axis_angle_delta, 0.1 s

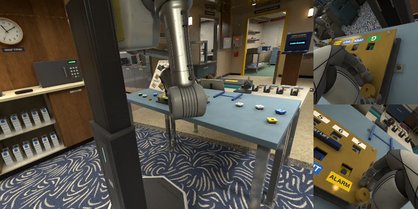R 340 -119 912, 1 -1 -100, 100 -9 1, 30, tips 15 28 134, 26 73 135, 6 74 135, -11 45 64. L 498 176 915, -1 1 -100, 72 70 0, 31, tips 15 -27 134, 27 -73 135, 6 -75 135, -11 -45 64. Base. Camera -352 -622 1196, 61 72 -33, 74 -66 -9

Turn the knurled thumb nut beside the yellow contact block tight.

right position: 0.0 0.0 0.1; rotation: 0.00 0.02 1.00 31.5; gripper: 3.1; thumb: 0.0 -0.1 0.0; index: -0.1 0.1 0.0; middle: 0.0 0.1 0.0; ring: 0.0 -0.1 0.6
left position: 0.0 0.0 0.0; rotation: 0.00 -0.01 1.00 31.5; gripper: 3.2; thumb: 0.0 0.1 0.0; index: -0.1 -0.1 0.0; middle: 0.1 0.0 0.0; ring: 0.0 0.1 0.6
